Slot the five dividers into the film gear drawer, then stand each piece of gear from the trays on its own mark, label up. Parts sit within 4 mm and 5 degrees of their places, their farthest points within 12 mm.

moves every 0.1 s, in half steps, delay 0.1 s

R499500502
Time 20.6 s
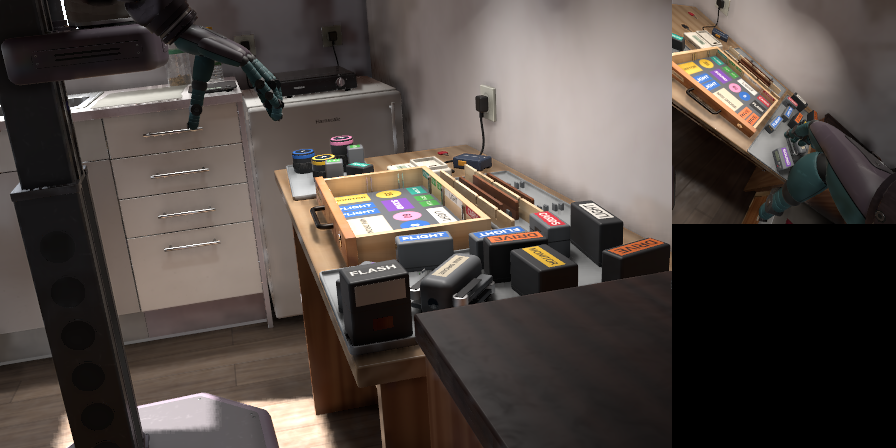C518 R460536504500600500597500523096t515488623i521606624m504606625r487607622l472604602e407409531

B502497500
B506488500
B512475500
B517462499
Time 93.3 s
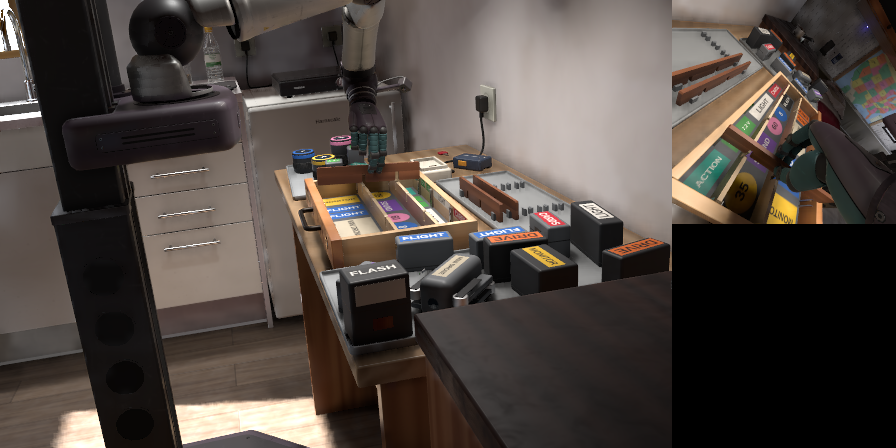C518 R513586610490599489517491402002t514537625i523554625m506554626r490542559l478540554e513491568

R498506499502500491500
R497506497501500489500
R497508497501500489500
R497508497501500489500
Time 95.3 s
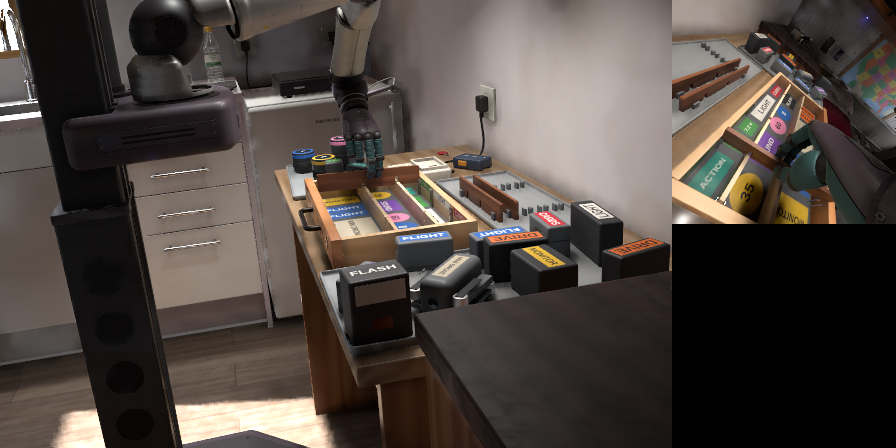C518 R513588610502600491516490402000t514539624i523554625m506554625r490542558l478541552e513490570

R493514498502500487500
R493526498
R493534498
R493540498
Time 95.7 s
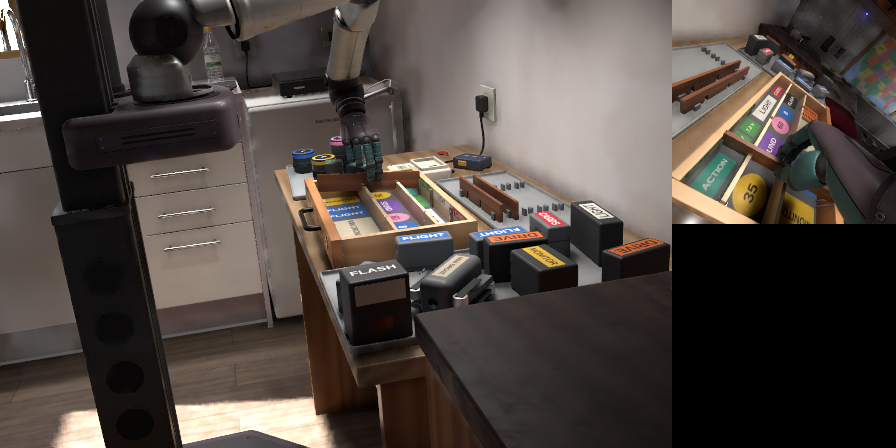C518 R513590610508599491515490402000t514539624i522554625m505554625r490543556l478542551e512491572

R493546498
R495548497
R498542499501500502500
R498532499
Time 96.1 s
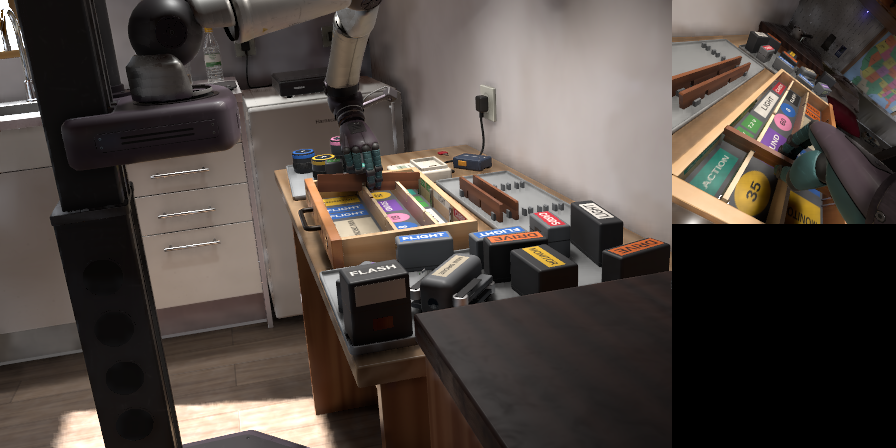C518 R512594610509599491515490402000t515539624i522554625m505554625r490543556l478542551e512493573

hold
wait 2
R496512499
R496504499
R496502499506502498500
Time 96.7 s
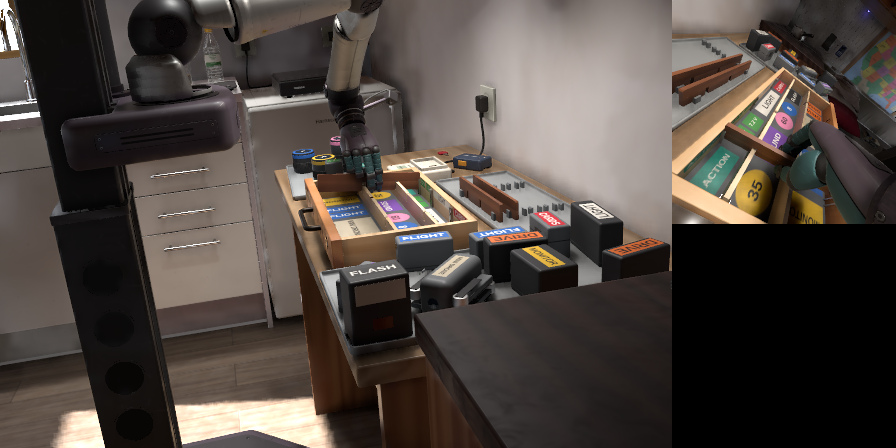C518 R512595610508599491515490402000t515539624i522554625m505554625r490543556l478542551e512494573

R496500499511502495500
hold
R496500499508502498500
R496502499504502499500
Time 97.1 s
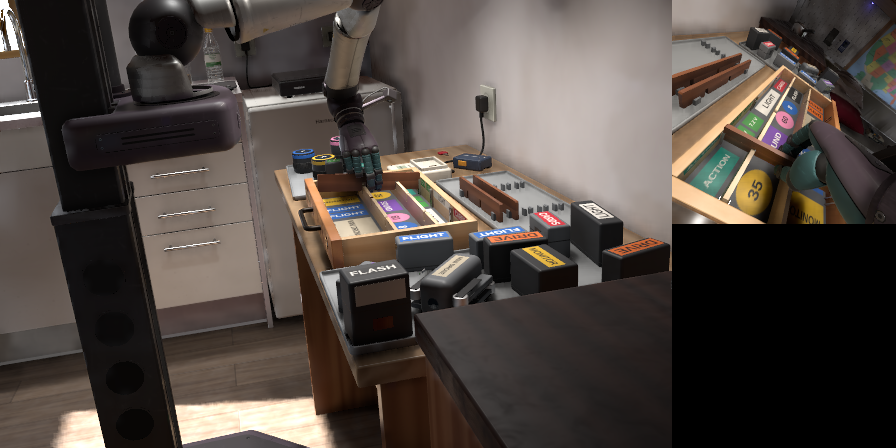C518 R512595610510599495514494401000t515539624i522554625m505555626r490543556l478542551e513493571

hold
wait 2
R498498501501500504500
R498494501500500508500
hold
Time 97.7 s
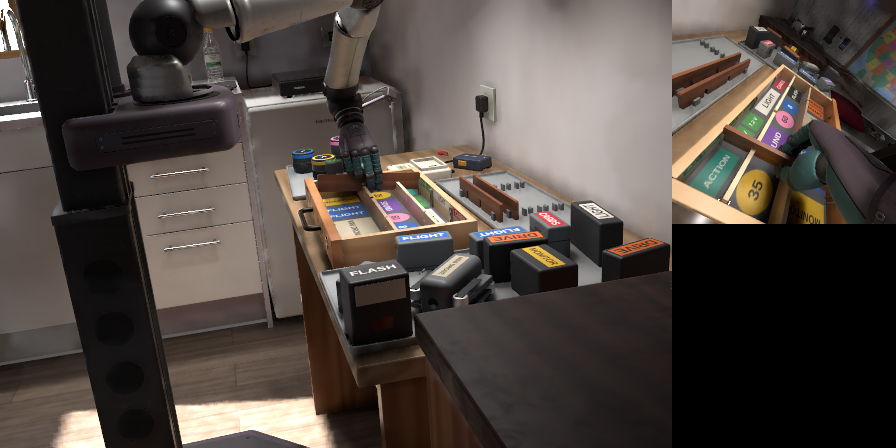C518 R512595610510599496514494401000t515539624i522555625m505555626r490543556l478542551e513493571

Rt503525489i499488495m500486493r499500499
hold
hold
hold
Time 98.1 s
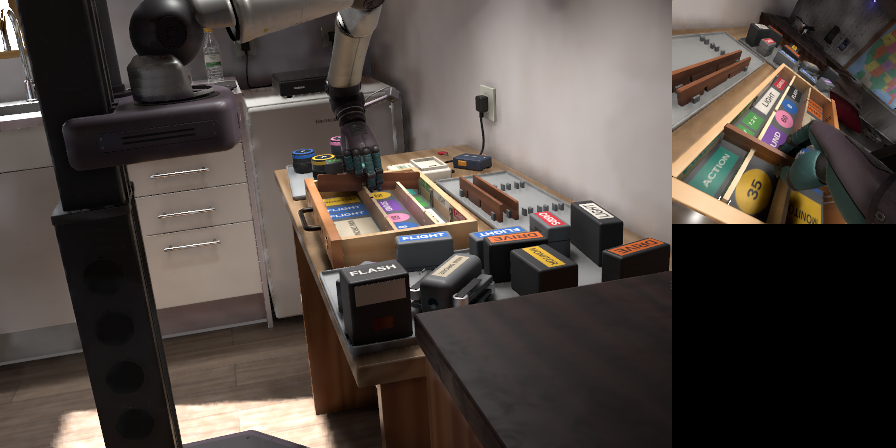C518 R512595610507600496514495401000t516539624i524555626m507555626r490543556l478542551e513493570

hold
R499494502
R499492502
R499490502
R499490502
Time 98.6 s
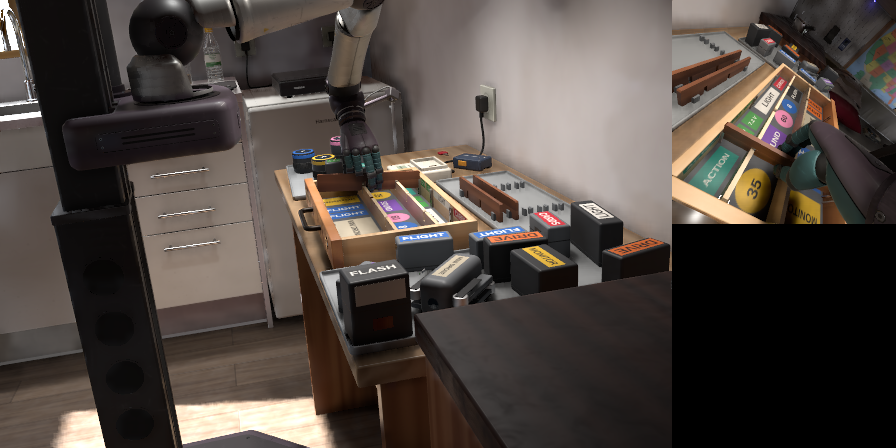C518 R512594611507600496514495401000t516539624i524555626m508555626r489543556l478542551e513492570

hold
hold
hold
hold
R499498496500498500500
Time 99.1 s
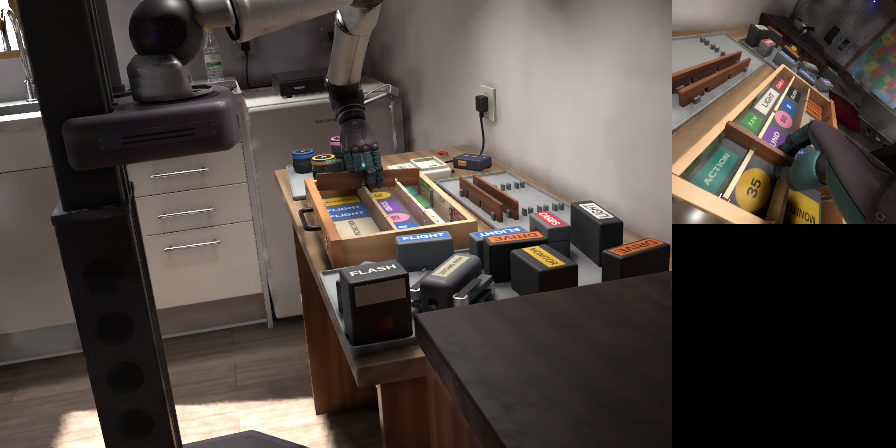C518 R512594611507600496514495401000t516539624i524555626m508554626r489543556l478542551e513492571

R500498494
R498498494499498498500t503526488m498486492
R498500494
R497502497501498496500
R497504497502500493500
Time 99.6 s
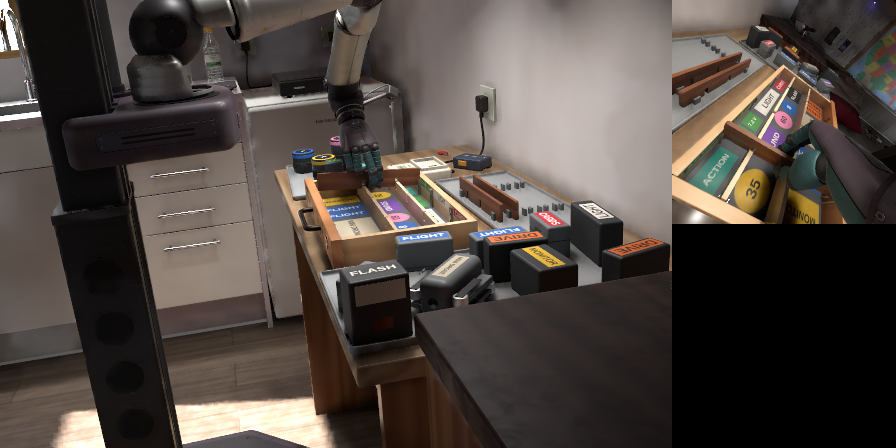C518 R512594610508600496515494401000t517539624i524554625m510554626r489543556l478542551e513492571

R495506497502500491500
R495506497502500491500
hold
hold
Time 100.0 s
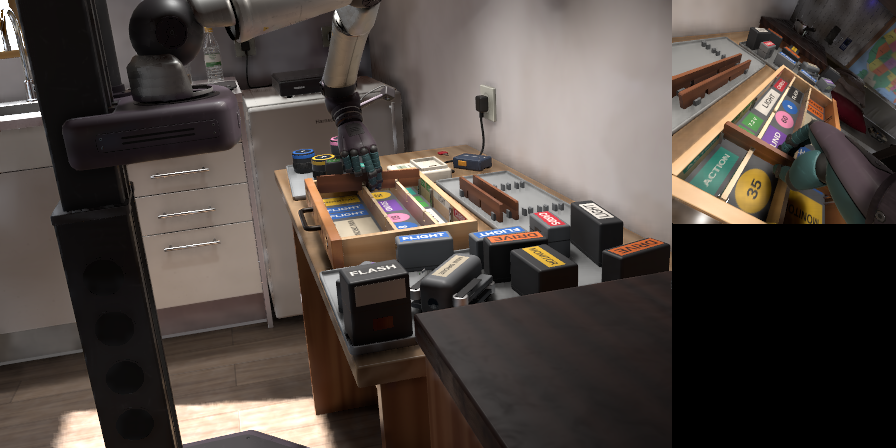C518 R512595610512599496515495401000t517539624i524554625m509554626r489543556l478542551e512492571

hold
hold
R497502497501500496500
R495508497502500491500
R495516497503500489500
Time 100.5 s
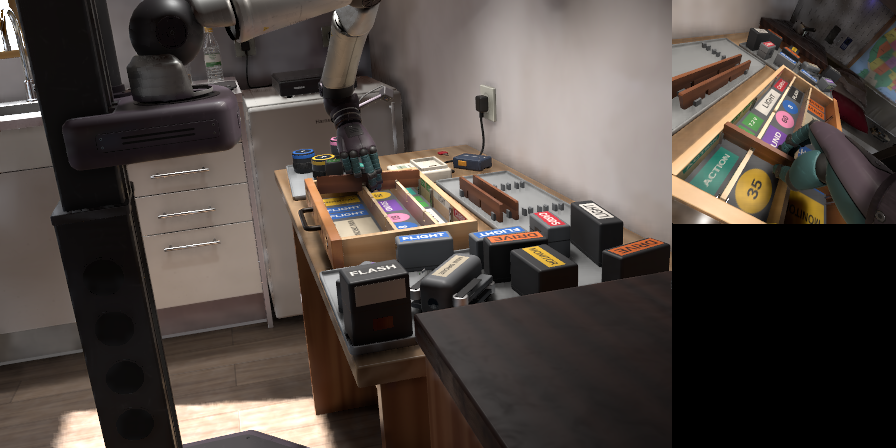C518 R512595610514599497515495401000t517539624i524554625m509554625r489543556l478542551e512492572

R495524497501500489500
R495532497
R497538497
R497536497
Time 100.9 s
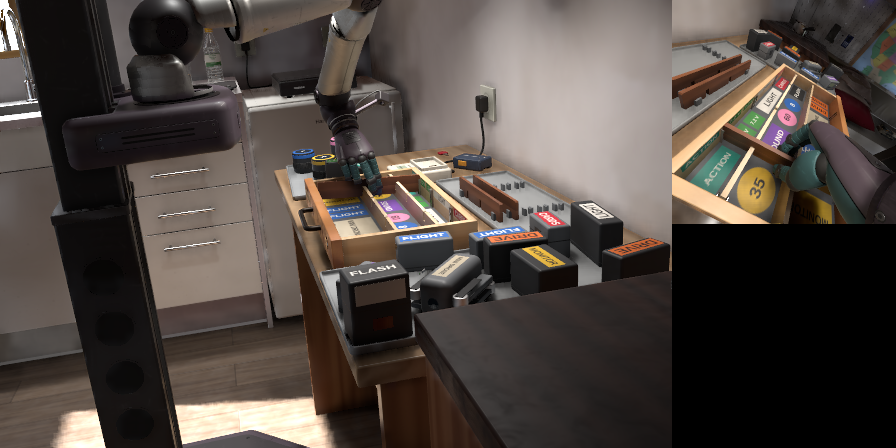C518 R511599610518598497515494401000t517539624i524554626m509554625r489543556l478542551e512493573

R497530497t503526489m496485492
hold
Rt502526489m498488495
R489524497501502504500
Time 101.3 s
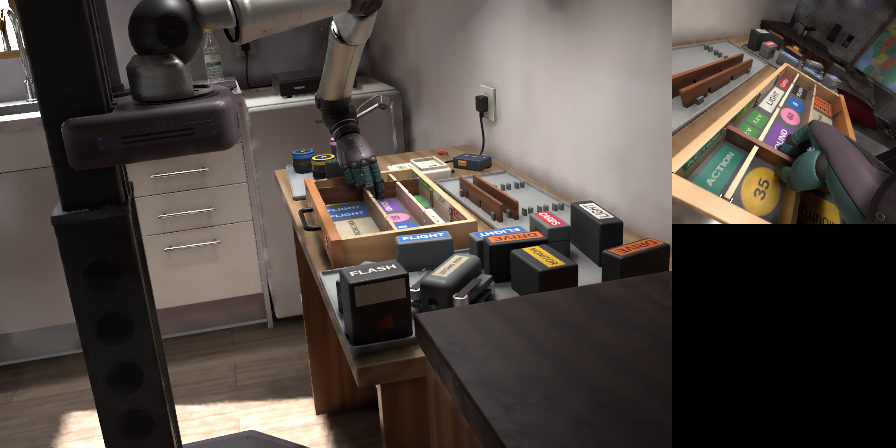C518 R513600610519598497515494401000t513538624i524554625m503554624r489543556l478542551e512495575

hold
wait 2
R496520499t501520492i497491496m498491496
R496516499t500507498i499497499m499497499
R495514497t500499500i500501500m500501500
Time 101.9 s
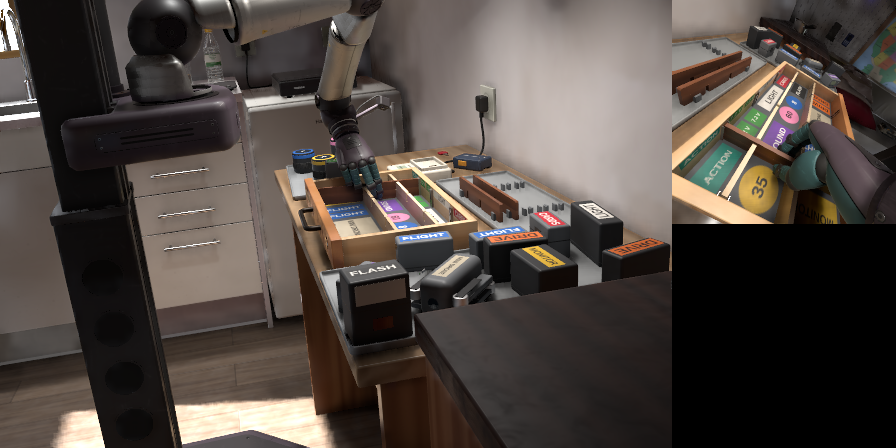C518 R512600610518598497514495401001t517540624i524556626m508555624r489543556l478542551e512495574

R495508497t500496500i500503500m501503500
R495492497t500494500i500504499m501505500
R499472496500498500500t499492501i500505500m500506501r500498505l501498503e503486489
R514442492500486500500t498491501i500504500m499506502r500498504l501497504
R537416483501470502500t498496500m498503501r501498507l500499504
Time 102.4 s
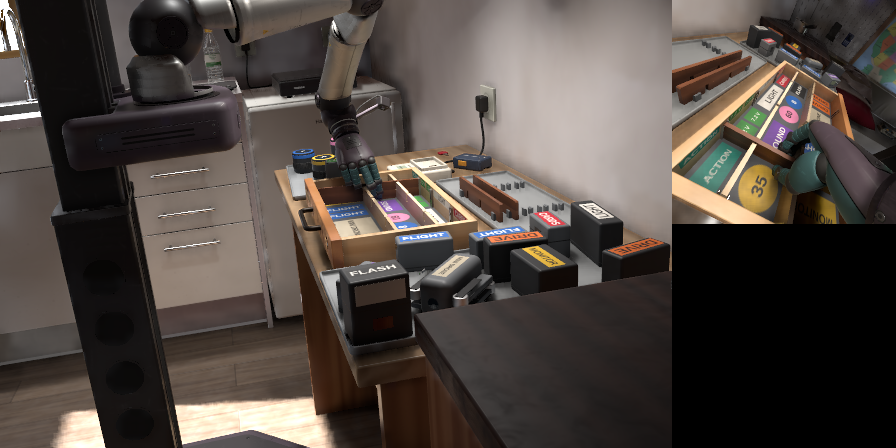C518 R511599610517598497515495401012t517534624i524560625m508560625r490542558l478541552e512493573

R571420471500448506500t498500500i499500500m499500500r500500504l500499502
R596438463500428508500m499499500r500500504l500500502
R614460456498414509500r500500502
R622474455497406509500r500500502l501500502
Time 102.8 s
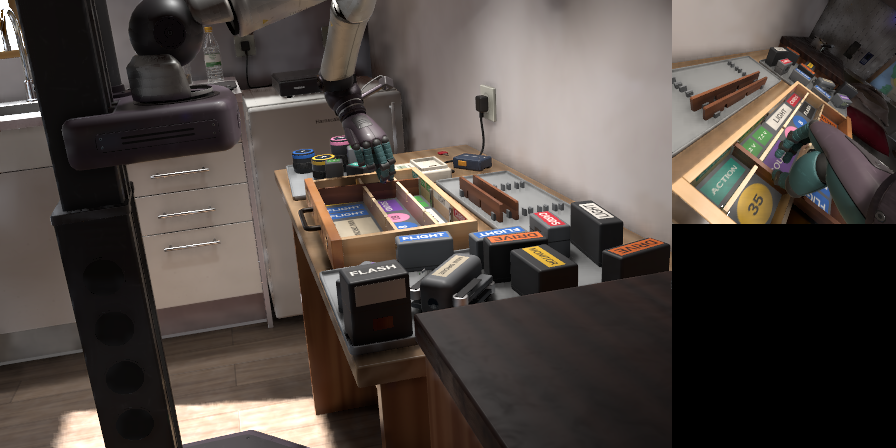C518 R522588607514599502541496409014t515532625i524561625m507561625r490541563l478539556e513481562

R626480452494404508500r500500502
R626484454494402508500l501500502
R626486454494402508500r500499501l500500502e495462391
R626490454493402506500
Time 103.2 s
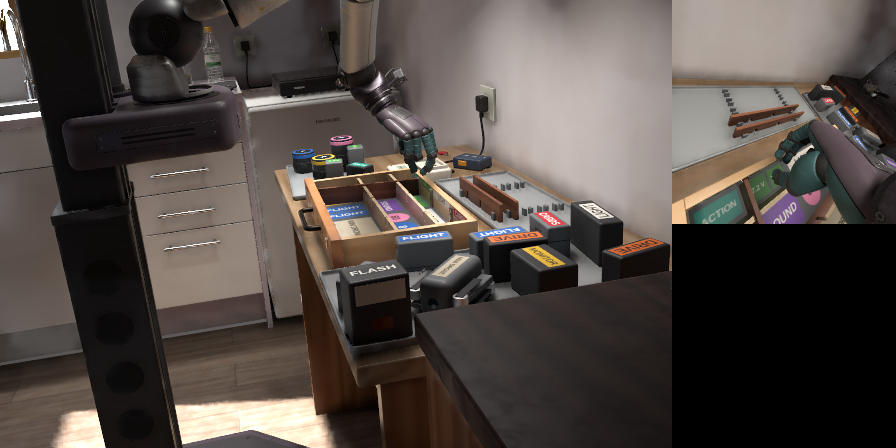C518 R541585600507600505580497440014t515532625i523561625m506561625r490541566l479539558e513473546

R626494454492402507500
R622500455491404505500
R610508461492414502500
R592516466494428500500
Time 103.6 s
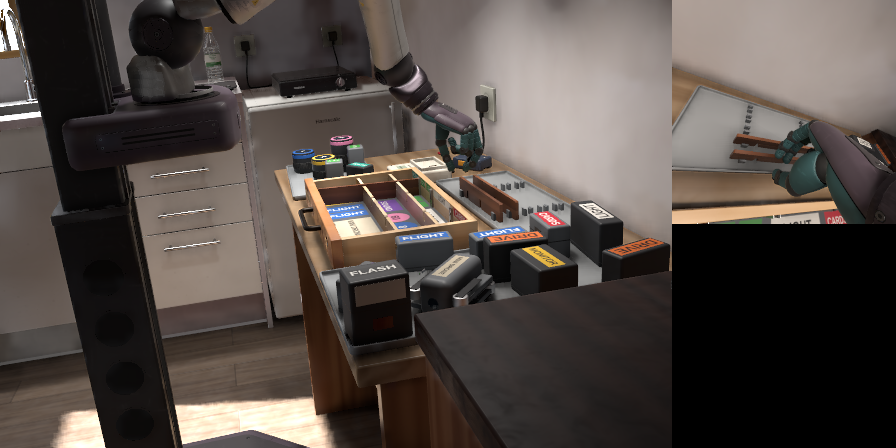C518 R560585594500600502599500487014t515532625i523561625m506561625r490540566l478539559e512470533

R565522474496448499500e507526467
R541526484498468499500
R521520492500484500500
hold
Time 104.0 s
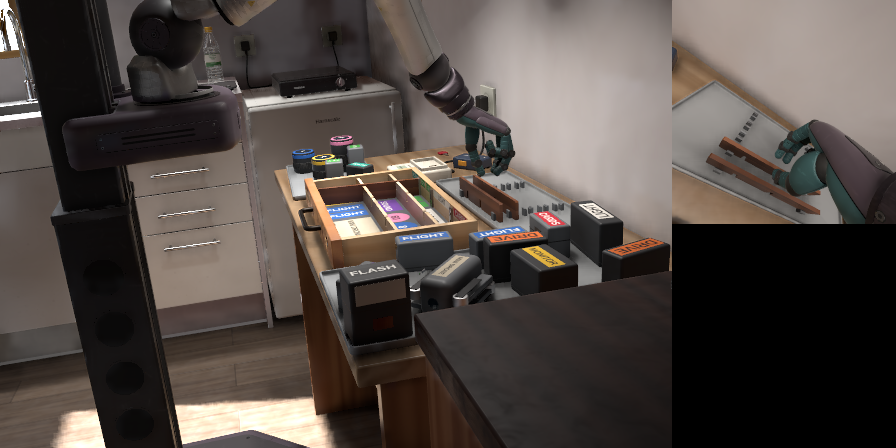C518 R570588590500600500599500515014t515532625i523561625m506561625r490540566l478539559e513474529

hold
hold
hold
R499508498
R499518498500498500500
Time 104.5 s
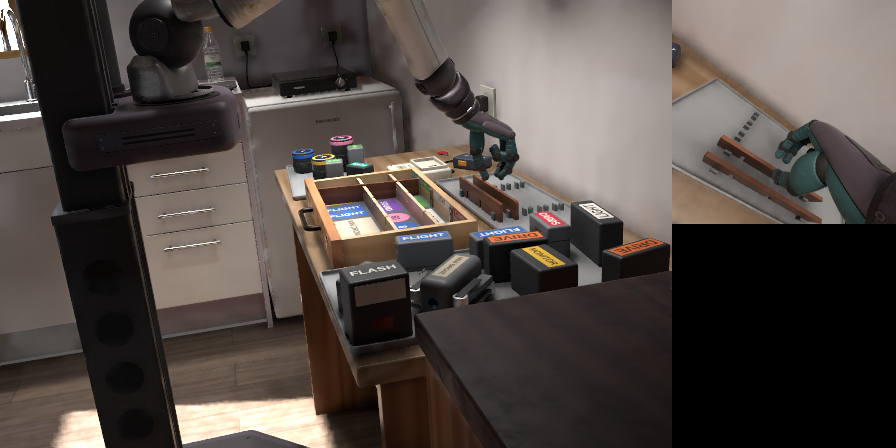C518 R571589590500600500599500517014t515532625i523561625m506561625r490540566l478539559e513474529

R499528498
R500534500
R498534501
R498530499t500506500i500495500m500495500
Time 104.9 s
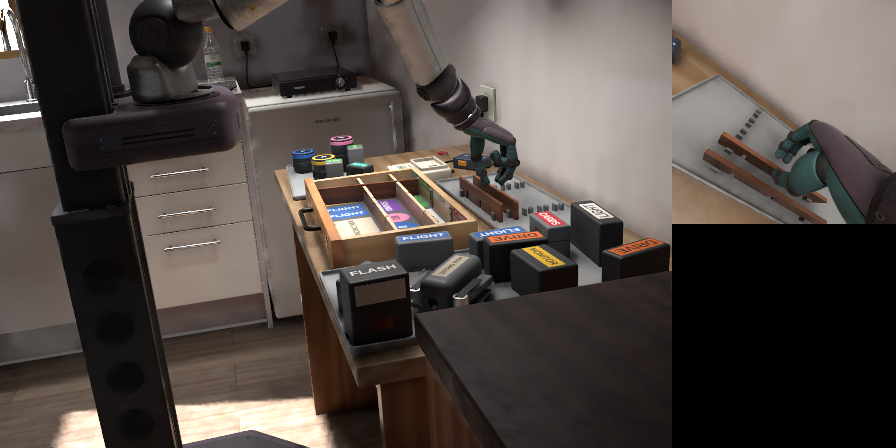C518 R571593590500600500598500517014t515532625i523561625m506561625r490540566l478539559e514478529

R498522499
R499514498t500506500i500494500m500495500
Rt500506500i500494500m500494500
Rt500501500m500494500
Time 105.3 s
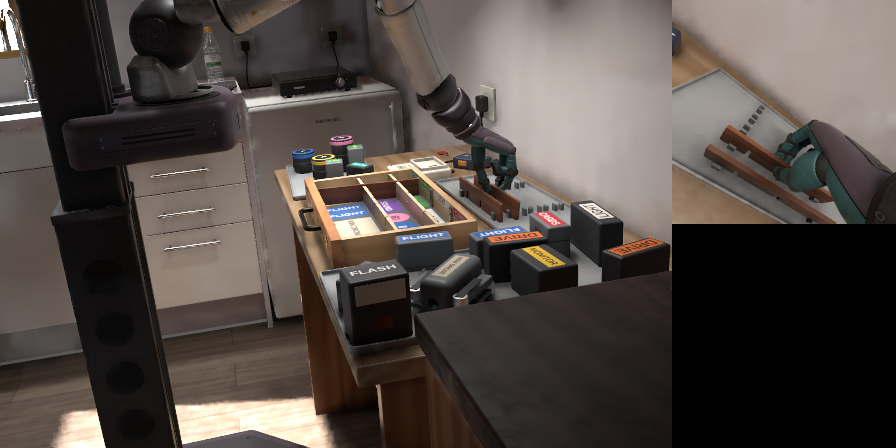C518 R571597590500600500598500518004t515537625i524557626m506557626r490540566l478539559e515480529

Rt500504499i500498499m500499499
Rt501509497i499497498m500498498r500501498l501500499
Rm500499498r500500497l501500497
Rt501508497
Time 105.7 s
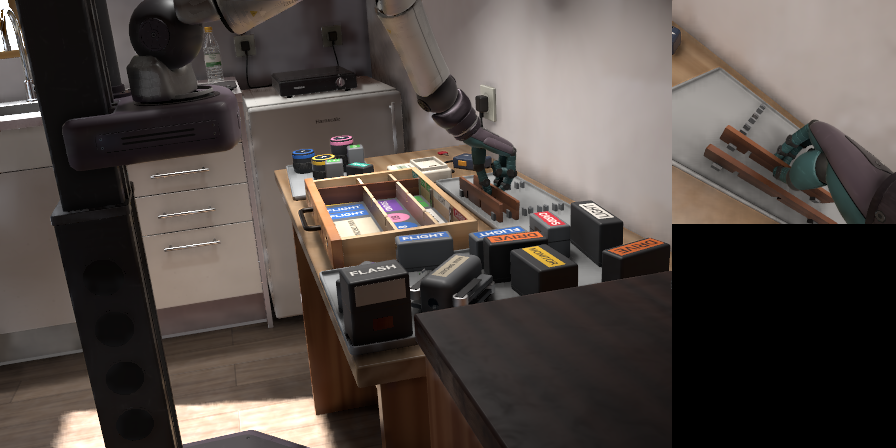C518 R571597590500600500598500518003t515537625i524555626m507555626r490540566l479539559e515480529

R498498499r500500497
R498488501r500500497l500500498
R498474499
R498458499499502498500
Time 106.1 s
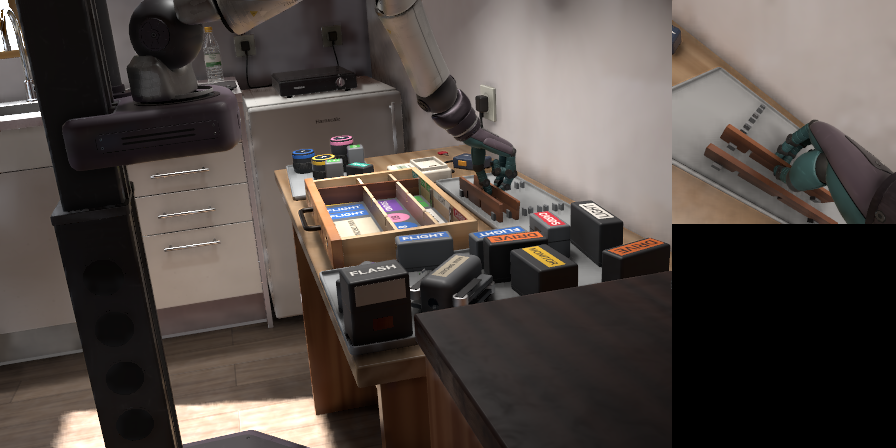C518 R571597590500600500598500517002t515538625i524555626m507555625r490540561l479539555e515480529

R494444500499504498500r500501498l500501499e486462496
R485434498499512498500e480450497
R470430496500522500500e478444502
R455434495500536500500e478444511
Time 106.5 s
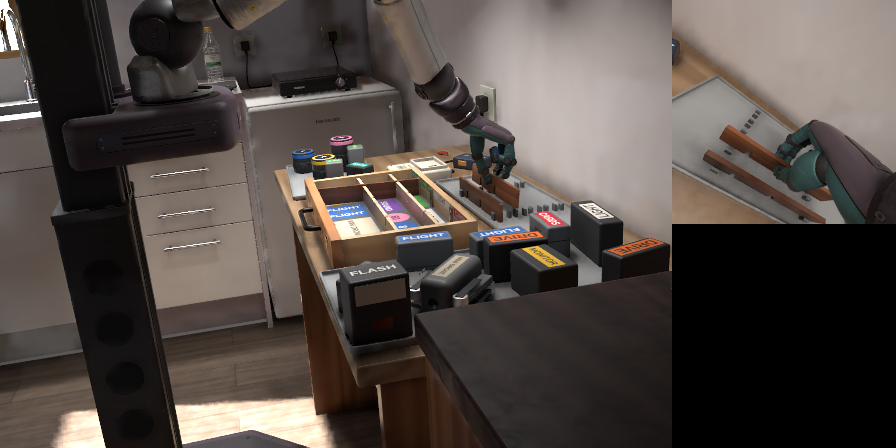C518 R570589590501600500599500514002t515538624i524555626m507556625r490541560l478540554e512472529

R438444495498548499500e481452520
R425460495496558499500
R413472495496568499500
R404478493496576499500
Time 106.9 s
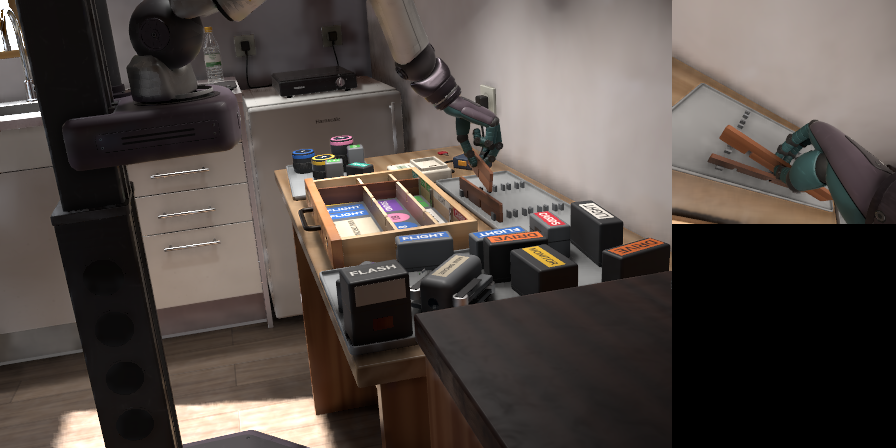C518 R561581589501600499599499489002t515538624i524555626m507556625r490541559l478540554e509466533

R398482493496582499500
R393484492494586500500
R389486493494588502500
R389488491494588502500
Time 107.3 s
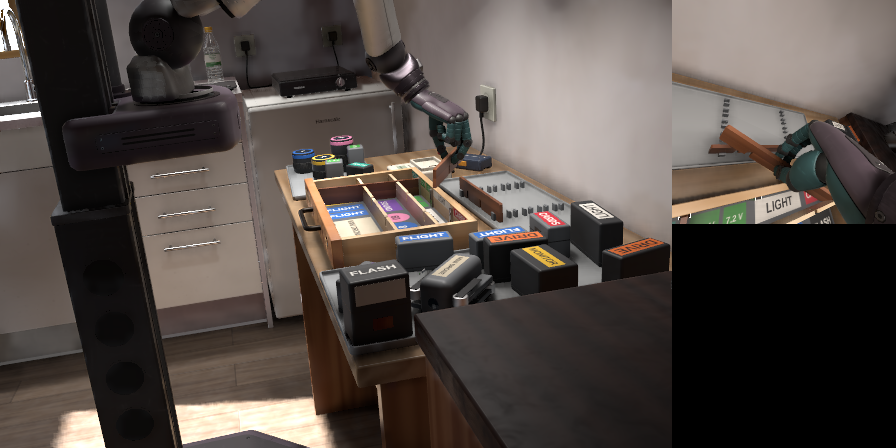C518 R546578588500600497586498449002t515538624i524555626m507556625r490541559l478540554e509464541

R391488493494588502500
R395492491494584502500e507520538
R402496494495578504500
R412502493497570503500
